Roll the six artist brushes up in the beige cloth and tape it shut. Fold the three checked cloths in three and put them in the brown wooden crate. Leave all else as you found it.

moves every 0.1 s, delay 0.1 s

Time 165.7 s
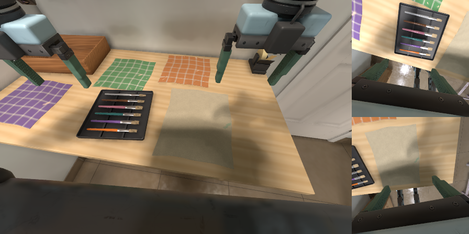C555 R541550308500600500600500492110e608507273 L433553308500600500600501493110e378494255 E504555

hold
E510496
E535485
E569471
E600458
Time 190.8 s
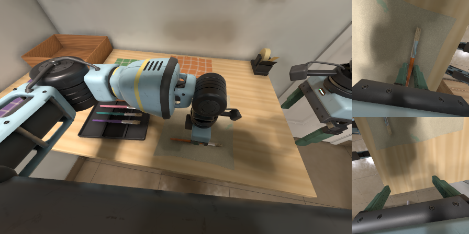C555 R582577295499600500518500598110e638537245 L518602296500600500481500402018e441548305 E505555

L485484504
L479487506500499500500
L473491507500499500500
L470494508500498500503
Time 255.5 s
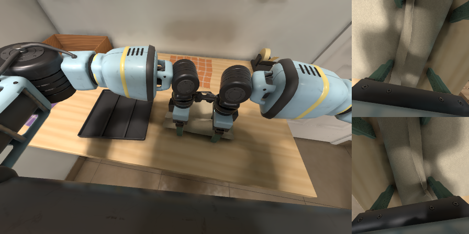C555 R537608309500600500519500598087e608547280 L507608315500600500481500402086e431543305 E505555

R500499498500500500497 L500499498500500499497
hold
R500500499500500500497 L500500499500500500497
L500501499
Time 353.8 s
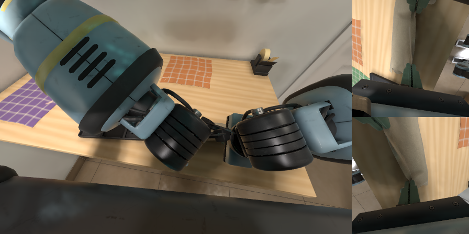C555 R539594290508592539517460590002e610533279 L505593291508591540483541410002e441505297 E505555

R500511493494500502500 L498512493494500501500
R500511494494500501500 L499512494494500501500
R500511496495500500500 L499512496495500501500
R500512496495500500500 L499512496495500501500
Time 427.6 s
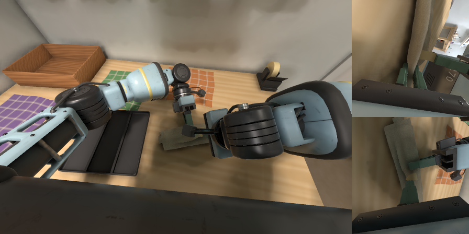C555 R526595297491589544483455588000e607544281 L515605303520556419514417446015e442566302 E505555

R501505496497500499500
R501504496497500499500
R502504495497500499500
R501504495497500499500
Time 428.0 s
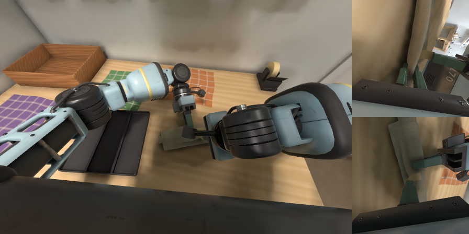C555 R526597295492591540482459590000e607545281 L515605303520556419514417446015e442566302 E505555

R501505496497500500500
R501505496497500500500
R501505496497500499500
R501504496497500499500
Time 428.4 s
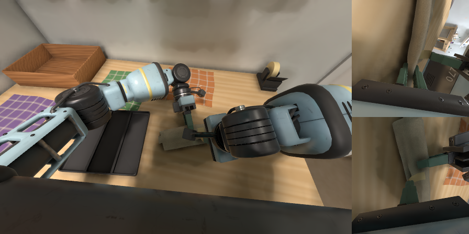C555 R527599293492593536482463591000e607546281 L515605303520556419514417446015e442566302 E505555

R501503495497500500500
R502502495497500500500
R502501495497500499500
R501501495497500499500
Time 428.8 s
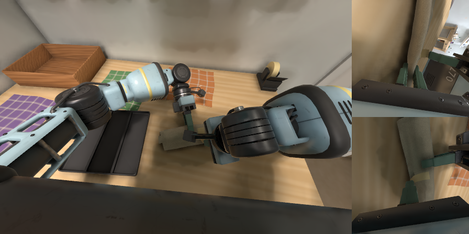C555 R527601291493595531482468593000e607546281 L515605303520556419514417446015e442566302 E505555

R501500495497500499500
R501501494497500500500
R501501494498500500500
R502501494497500499500e501497500
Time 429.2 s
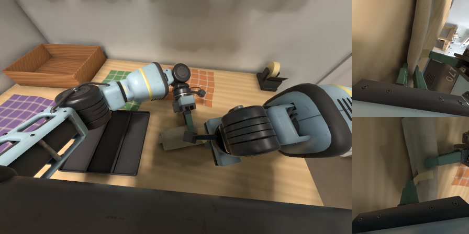C555 R528601289494596527481472594000e608546281 L515605303520556419514417446015e442566302 E505555

R502501495497500499500e500496500
R501501495498500500500
R501501496498500500500
R500500499
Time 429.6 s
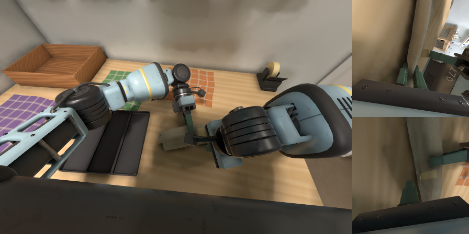C555 R528602287495597524481475595000e608546281 L515605303520556419514417446015e442566302 E505555

hold
hold
R500495501502500500500
R501490501503500500500
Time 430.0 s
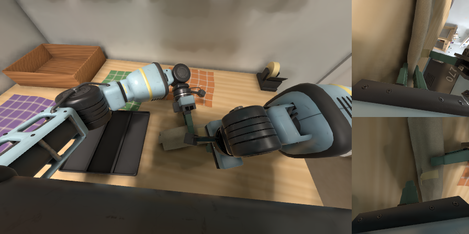C555 R528601287495597523481476595000e608545281 L515605303520556419514417446015e442566302 E505555

R501487501503500500500
R501488502502500500500
R500491506504500500500
R498494510505500501500
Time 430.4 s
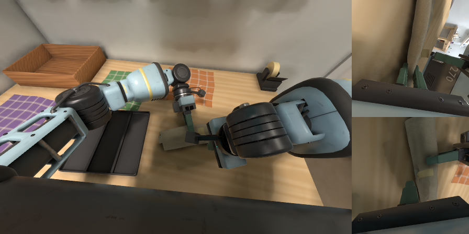C555 R529596288495596528481472594000e608542281 L515605303520556419514417446015e442566302 E505555

R497495511505500501500
R497495512506500501500
R496497513507500501500
R496500515507500502500
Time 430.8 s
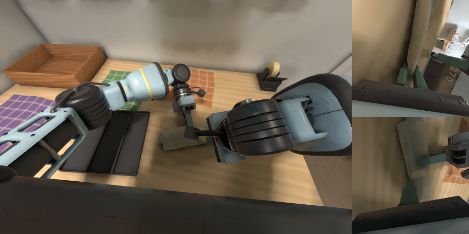C555 R527594293493593536482463591000e607542281 L515605303520556419514417446015e442566302 E505555

R496501517506500502500
R496502516506500501500
R497505512505500501500
R498509508
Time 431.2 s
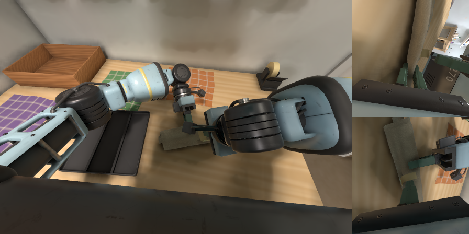C555 R526595299492590544482456588000e607543281 L515605303520556419514417446015e442566302 E505555

R499510506501500500500
R498509505501500500500
R499506503
hold
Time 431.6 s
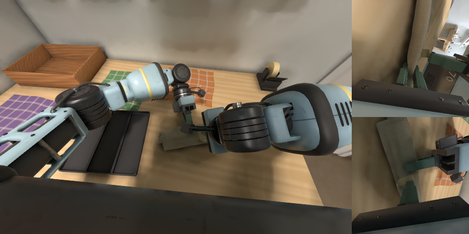C555 R525599302491588546483453587000e606546282 L515605303520556419514417446015e442566302 E505555

hold
R500500500
hold
R499502501
R499504502
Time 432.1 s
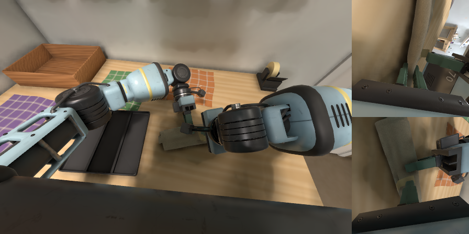C555 R525599302491588546483453587000e606546282 L515605303520556419514417446015e442566302 E505555

R499505503500499501500
R499505503
R500505502500500500500
R499505501
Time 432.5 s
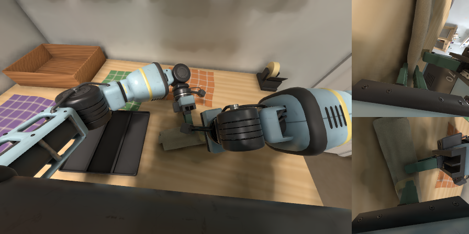C555 R525601303490588546482453586000e607548281 L515605303520556419514417446015e442566302 E505555

R499504502e499500501
R500504502e498498501
R500504502
R499504501
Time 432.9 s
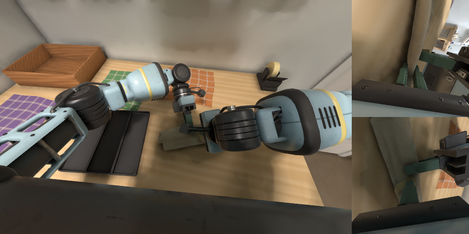C555 R524603304491588546483453586000e606547282 L515605303520556419514417446015e442566302 E505555

R500503501
R500503501
R500504501
R500504501
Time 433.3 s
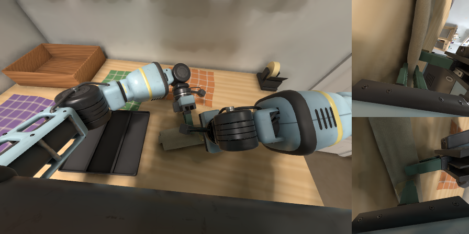C555 R524604304490588546483453586000e606548282 L515605303519556420514417446015e442566302 E505555

R500500500 L500500500
hold
hold
hold
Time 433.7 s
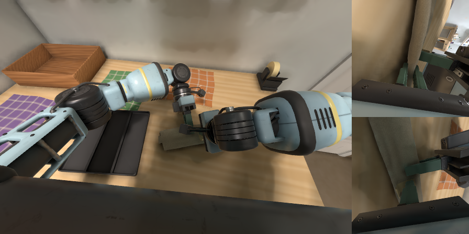C555 R524604304490588546483453586000e606548282 L515605303520556420514417446015e442566302 E505555

hold
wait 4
R500501501
hold
hold
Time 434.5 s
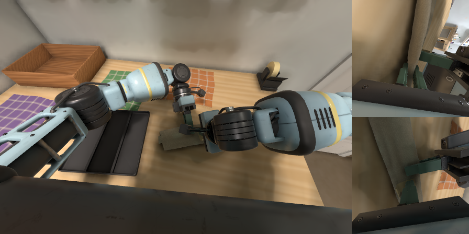C555 R524604305490588546483453586000e606548282 L515605303520556420514417446015e442566302 E505555

hold
hold
R500502500
R501502499499500499500
R501502498497500499500
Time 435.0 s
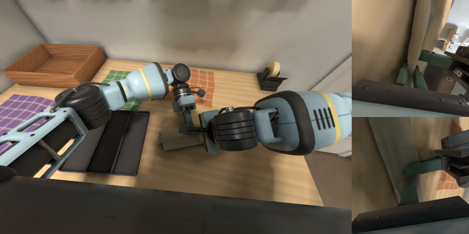C555 R524604304491588546482453587000e606548282 L515605303520556420514417446015e442566302 E505555

R501502498496500499500
R501502497496500499500
R501502496496501499500
R501503496495501499500
